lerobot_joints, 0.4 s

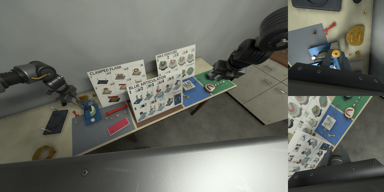R joints 131 62 -125 128 -78 -5 -4, 464 -435 342, 32 -14 -94, -40 -91 0, 26. L joints 87 51 -111 83 -67 1 26, 527 449 126, 0 0 -100, 99 -12 0, 25. Torso joints 890. Base. Camera 121 -7 725, 56 -5 -83, -9 -100 0
{"right_j1.pos": 130.6, "right_j2.pos": 61.6, "right_j3.pos": -125.5, "right_j4.pos": 128.0, "right_j5.pos": -78.1, "right_j6.pos": -5.2, "right_j7.pos": -4.1, "right_grip.pos": 24, "left_j1.pos": 87.3, "left_j2.pos": 51.1, "left_j3.pos": -111.0, "left_j4.pos": 83.3, "left_j5.pos": -66.8, "left_j6.pos": 0.9, "left_j7.pos": 25.8, "left_grip.pos": 23, "t1.pos": 890.5, "forward.pos": 0.0, "left.pos": 0.0, "turn_left.pos": 0.0}

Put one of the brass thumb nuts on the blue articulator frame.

{"right_j1.pos": 130.2, "right_j2.pos": 61.6, "right_j3.pos": -125.6, "right_j4.pos": 128.0, "right_j5.pos": -77.8, "right_j6.pos": -5.6, "right_j7.pos": -4.1, "right_grip.pos": 24, "left_j1.pos": 86.9, "left_j2.pos": 50.4, "left_j3.pos": -113.1, "left_j4.pos": 82.4, "left_j5.pos": -64.4, "left_j6.pos": 1.2, "left_j7.pos": 25.8, "left_grip.pos": 18, "t1.pos": 893.0, "forward.pos": 0.0, "left.pos": 0.0, "turn_left.pos": 0.0}
